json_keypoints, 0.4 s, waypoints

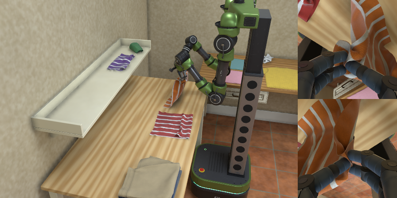R 356 -96 236, -14 24 -96, -64 -77 -10, 0, tips 0 -5 142, 12 8 145, -12 7 145. L 357 65 252, -14 -24 -96, 62 -78 10, 0, tips 0 6 141, 12 -8 144, -12 -8 144. Base. Camera 60 1904 1182, 25 -82 -51, -96 -27 -2
{"right": {"points": [373.3, -124.6, 350.8, 362.7, -88.2, 236.6, 350.0, -103.5, 234.6], "thumb": [0.0, -4.6, 141.8], "index": [11.5, 8.4, 144.5], "middle": [-11.5, 7.3, 144.7]}, "left": {"points": [373.6, 93.8, 367.6, 363.2, 57.2, 253.4, 350.8, 72.7, 251.3], "thumb": [0.0, 5.6, 141.3], "index": [11.5, -7.9, 144.4], "middle": [-11.5, -7.7, 144.0]}, "base": [0.0, 0.0, 0.000]}

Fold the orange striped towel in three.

{"right": {"points": [373.2, -124.6, 393.4, 362.5, -88.2, 279.1, 349.8, -103.5, 277.2], "thumb": [0.0, 10.4, 133.3], "index": [11.5, -5.6, 138.1], "middle": [-11.5, -7.6, 137.7]}, "left": {"points": [372.9, 94.8, 409.8, 362.7, 58.0, 295.6, 350.2, 73.5, 293.4], "thumb": [0.0, -8.8, 133.3], "index": [11.5, 5.0, 138.5], "middle": [-11.5, 4.9, 138.2]}}
